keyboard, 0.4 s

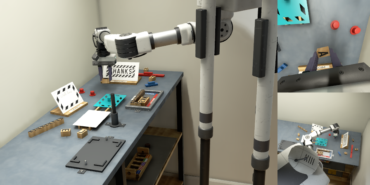R -203 616 1776, -1 100 0, -99 -1 17, 35. Base. Camera 681, -2 37 93, 100 6 0

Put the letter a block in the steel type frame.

> d82 r3 s70 e4 x12
